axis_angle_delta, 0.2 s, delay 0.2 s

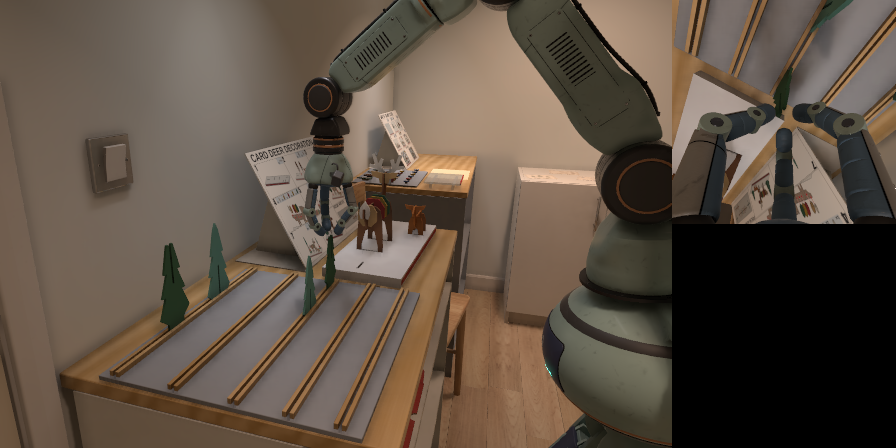R 494 -47 142, 0 0 -100, 100 -2 0, 21, tips 0 -19 147, 16 9 147, -16 9 147. Base. Camera 205 824 422, 29 -91 -29, -95 -30 0

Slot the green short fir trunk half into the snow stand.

position: -0.1 0.0 -3.4; rotation: -0.14 -0.99 0.07 0.4; gripper: 0.9; thumb: 0.0 0.7 0.0; index: -0.5 -0.3 0.0; middle: 0.5 -0.3 0.0
base: 0.0 0.0 0.0
